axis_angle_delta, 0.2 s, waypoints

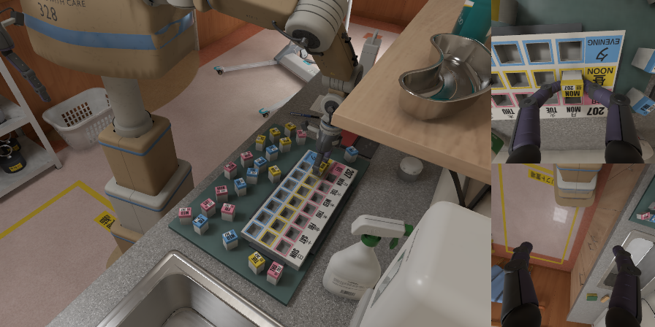R 284 -13 1274, 0 0 -100, 0 100 0, 126, tips 0 -74 146, 0 74 147. L -38 642 967, 0 0 -100, -97 24 0, 27, tips 0 21 146, 0 -23 146. Base. Camera 671 660 1640, -67 -25 -70, -35 94 1

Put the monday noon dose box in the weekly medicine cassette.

right position: -0.2 0.0 0.0; rotation: -0.95 0.15 0.27 0.1
left position: -0.1 -0.2 -0.6; rotation: -0.11 0.04 0.99 0.5; gripper: 1.2; thumb: 0.0 -0.9 -0.3; index: 0.0 1.2 -0.4
base: 0.0 0.0 0.0
